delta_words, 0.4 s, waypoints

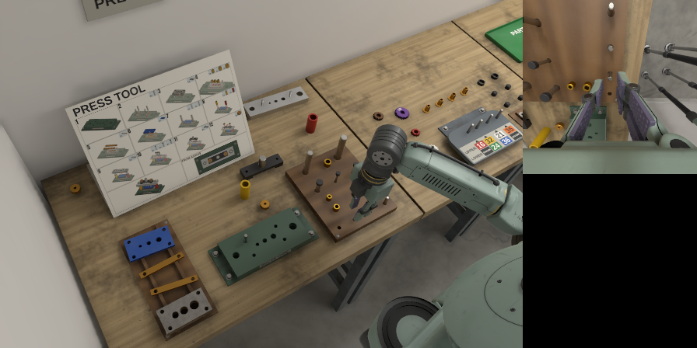R 305 990 599, 0 100 0, 52 0 -85, 22. Base. Camera 1931, 5 82 57, 100 -6 0

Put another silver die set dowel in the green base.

R left 1 down 27 tipaway 0
